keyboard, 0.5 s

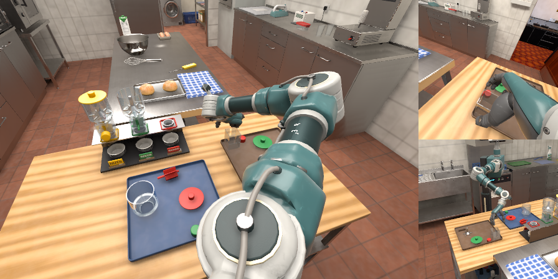R 78 524 689, -12 90 42, 92 -6 39, 76, tips 15 1 125, 24 92 125, 6 92 125, -10 40 66, -21 39 59. Base. Head -71 42. Camera 672, 0 67 74, 100 0 0

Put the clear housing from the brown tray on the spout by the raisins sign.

> d30 f28 w4 e5 j3 x1
